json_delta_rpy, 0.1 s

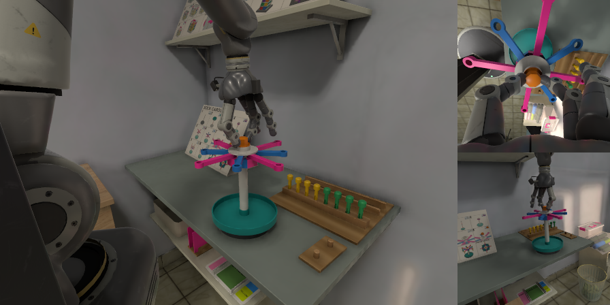R 441 -296 271, 3 -5 -100, 60 -80 6, 23, tips 0 -25 175, 30 95 176, 0 21 177, -30 97 175. Base. Camera -177 -198 444, 94 -9 -33, -11 -99 -4

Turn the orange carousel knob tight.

{"arm": {"rotation": {"roll": 0.0, "pitch": 0.0, "yaw": -10.4}, "grip": 0.05}}
